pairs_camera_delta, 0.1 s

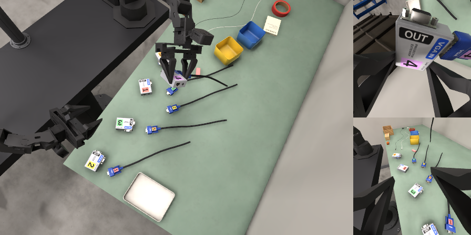R -273 -8 776, 66 -40 64, 72 60 -36, 66. L 5 -114 715, -4 97 26, 77 -14 63, 49. Camera 992, 7 -33 -94

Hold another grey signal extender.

R: position x=-6 y=+31 z=+14 rotation rx=-2.9 ry=-3.0 rz=-1.4 | L: position x=+48 y=+5 z=+32 rotation rx=+6.1 ry=+5.2 rz=-2.0 grip=-10
